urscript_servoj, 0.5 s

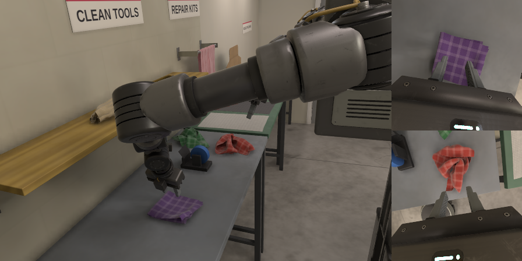R joints 91 80 -120 121 -47 -25 -59, 411 -475 182, 34 1 -94, 1 -100 0, 42. L joints 77 15 -118 77 -32 0 -120, 563 44 81, 10 -43 -90, -99 1 -12, 41. Torso joints 941. Base. Camera 128 759 637, 38 -84 -38, -92 -39 -8
servoj([1.5903, 1.3971, -2.0899, 2.1069, -0.8228, -0.4357, -1.0291]) # right
rq_move(157) # right
servoj([1.3394, 0.2627, -2.0551, 1.3425, -0.5502, 0.0078, -2.0977]) # left
rq_move(161) # left
set_torso([0.941])
set_base([0.000, 0.000, 0.0000])

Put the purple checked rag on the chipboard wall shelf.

servoj([1.2714, 0.1929, -2.0416, 0.9933, -0.5025, 0.3352, -2.1807]) # left
set_base([0.000, 0.000, 0.0003])
